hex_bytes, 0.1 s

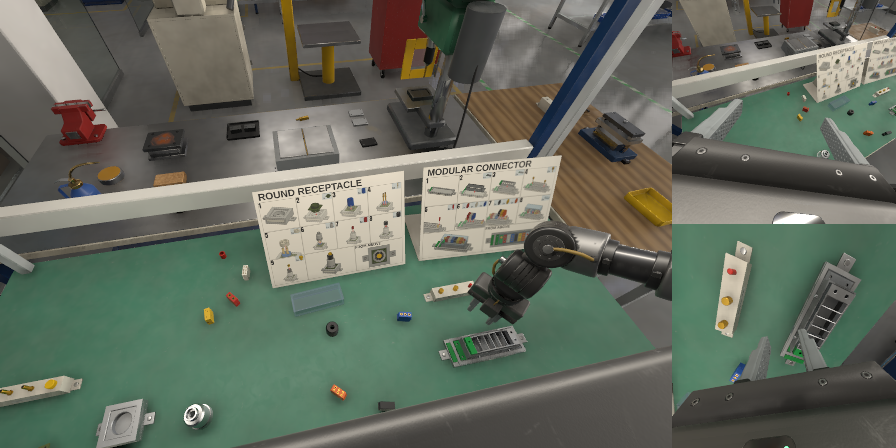R 366 727 284, 0 100 1, 73 0 -69, 39. L -547 355 81, 26 49 83, 92 13 -36, 110. Base. Head -11 52. Camera 829, 0 79 62, 100 0 0

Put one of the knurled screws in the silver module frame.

8427857FC8077F85FCA54800800800800800800000800800800800800
